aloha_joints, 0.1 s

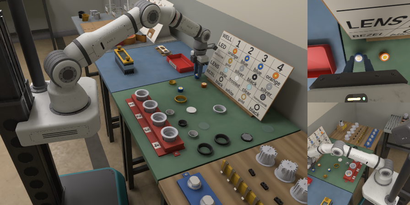R joints -22 64 57 0 59 11, 723 270 38, 1 0 -100, 19 -98 0, 28. Torso joints 490. Base. Camera 208 -900 727, 18 80 -58, 98 -22 1
[-0.389, 1.121, 0.991, -0.006, 1.021, 0.200, 0.26, 0.490, 0.000, 0.000, 0.000]

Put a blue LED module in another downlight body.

[-0.371, 0.984, 1.223, -0.006, 0.929, 0.184, 0.22, 0.490, 0.000, 0.000, 0.000]
